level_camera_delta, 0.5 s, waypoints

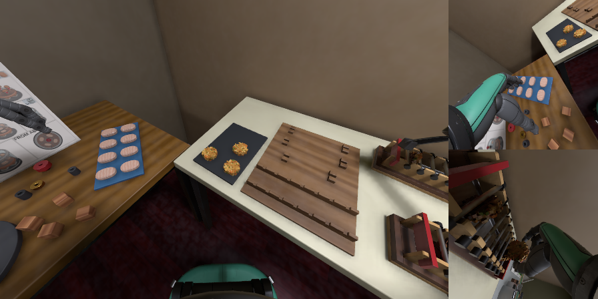R 685 313 224, 62 60 -51, 64 0 77, 32, tips 14 14 124, 15 78 126, 6 44 67, -10 42 59, -22 40 53. L -403 203 190, 0 100 0, -41 0 -91, 96, tips 15 12 123, 21 -106 124, 4 -106 125, -13 -107 122, -28 -104 102. Base. Camera 423, 0 74 67, 100 0 0

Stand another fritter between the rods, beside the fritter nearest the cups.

R496513503492500492485t500506499i500495499m500500500r500500500l500500500 L500500500 B500500500
